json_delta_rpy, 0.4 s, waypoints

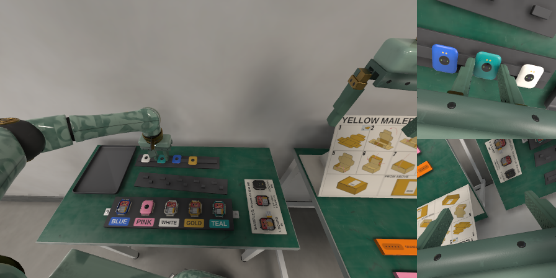R 411 -212 399, 0 0 -100, 0 100 0, 110. L 495 300 31, 0 0 -100, -18 98 0, 35. Base. Camera 147 18 584, 66 15 -74, 22 -98 0

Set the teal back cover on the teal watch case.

{"right": {"position": {"x": -0.6, "y": -0.2, "z": 0.3}}, "left": {"position": {"x": -73.3, "y": -134.2, "z": 40.2}, "rotation": {"roll": 0.2, "pitch": -0.2, "yaw": 0.6}, "grip": 0.27}, "base": {"forward": -0.1, "left": 0.1, "turn_left": 0.0}}
